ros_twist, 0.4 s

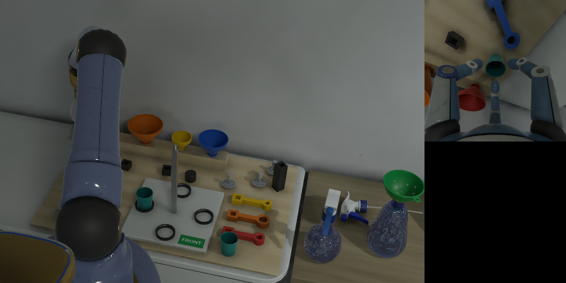R 582 223 68, 0 0 -100, 0 100 0, 51, tips 0 -34 146, 29 17 146, -29 17 146. Base. Camera -650 -339 1140, 77 15 -62, 23 -97 5

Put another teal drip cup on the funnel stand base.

twist: {linear: {x: 0.001, y: 0.001, z: -0.036}, angular: {x: 0.00, y: -0.02, z: 0.00}}
gripper: {position: 0.050}
thumb: {thumb_x: 0.000, thumb_y: 0.000, thumb_z: 0.000}
index: {index_x: 0.000, index_y: 0.000, index_z: 0.000}
middle: {middle_x: 0.000, middle_y: 0.000, middle_z: 0.000}
cmd_vel: {linear: {x: 0.000, y: 0.000}, angular: {z: 0.000}}
